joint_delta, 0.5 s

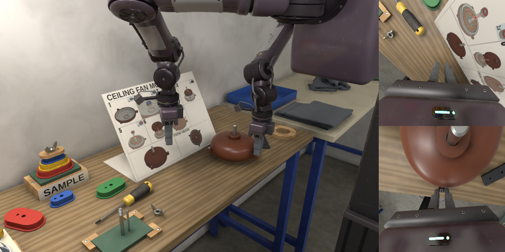R joints 74 19 -123 107 -56 -26 -20, 288 -63 52, 0 0 -100, 26 -97 0, 13. L joints 91 41 -122 99 -58 -4 20, 453 208 132, 0 -1 -100, 81 -59 1, 13. Torso joints 923. Base. Camera -215 796 577, 64 -65 -41, -71 -70 1

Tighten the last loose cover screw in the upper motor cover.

R466518539494474480673487 L499500500500501499500500 B500500500
